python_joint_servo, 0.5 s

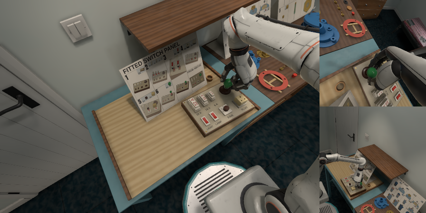R joints 16 16 91 -47 104 101, 551 -198 116, 26 16 -95, -80 -51 -31, 35, tips 16 39 176, 35 94 178, 8 97 178, -14 61 79, -31 59 72. Torso joints 370. Base. Camera 261 285 701, 49 -17 -85, -46 -89 -9
arm.servo_j([0.286, 0.285, 1.583, -0.819, 1.809, 1.770])
arm.gripper.move(0.035)
arm.move_thumb(0.016, 0.039, 0.176)
arm.move_index(0.035, 0.094, 0.178)
arm.move_middle(0.008, 0.097, 0.178)
arm.move_ring(-0.014, 0.061, 0.079)
arm.move_little(-0.031, 0.059, 0.072)
torso.move(0.370)
base.move(0.000, 0.000, 0.000)

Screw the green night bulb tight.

arm.servo_j([0.284, 0.264, 1.608, -0.821, 1.761, 1.679])
arm.gripper.move(0.037)
arm.move_thumb(0.016, 0.038, 0.176)
arm.move_index(0.035, 0.095, 0.178)
arm.move_middle(0.008, 0.098, 0.178)
arm.move_ring(-0.015, 0.061, 0.079)
